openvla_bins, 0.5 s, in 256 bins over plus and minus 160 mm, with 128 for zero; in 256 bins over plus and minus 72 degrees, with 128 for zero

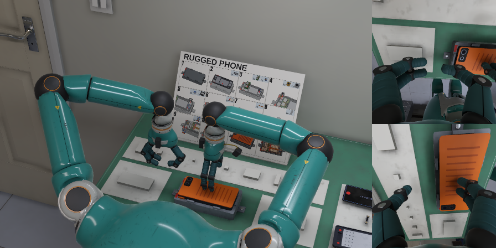R 85 155 1790, 1 78 63, -35 59 -73, 91, tips 0 -55 145, 12 54 147, -12 54 147. L -68 122 1780, 1 76 64, 94 21 -26, 25, tips 0 22 129, 12 -20 130, -12 -20 131. Base. Camera 1331, -2 -77 -64

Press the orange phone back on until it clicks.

128 123 124 128 128 128 185 128 128 128 128 128 128 128 128 128 128 128 128 128 128 128 51 128 128 128 128 128 128 128 128 128 128 128 128
